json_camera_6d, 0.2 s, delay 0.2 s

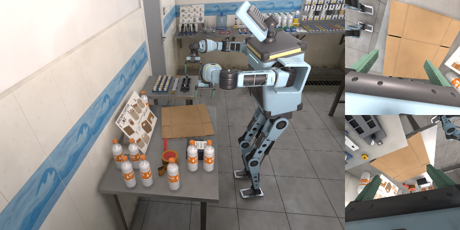R 172 -365 1872, -5 99 13, 96 8 -28, 110. L 227 -130 1600, -3 84 55, -100 0 -5, 110. Base. Camera 1044, -7 -83 -56
{"right": {"position": [0.172, -0.365, 1.872], "rotation": [0.286, -0.109, 0.952, 0.957, 0.082, -0.278], "gripper": 0.110}, "left": {"position": [0.227, -0.130, 1.600], "rotation": [0.042, 0.547, -0.836, -0.999, -0.004, -0.052], "gripper": 0.110}, "base": [0.000, 0.000, 0.000]}

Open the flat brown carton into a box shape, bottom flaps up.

{"right": {"position": [0.146, -0.314, 1.807], "rotation": [0.158, -0.251, 0.955, 0.986, -0.017, -0.168], "gripper": 0.110}, "left": {"position": [0.228, -0.129, 1.600], "rotation": [0.042, 0.547, -0.836, -0.999, -0.003, -0.052], "gripper": 0.110}, "base": [0.000, 0.000, 0.000]}
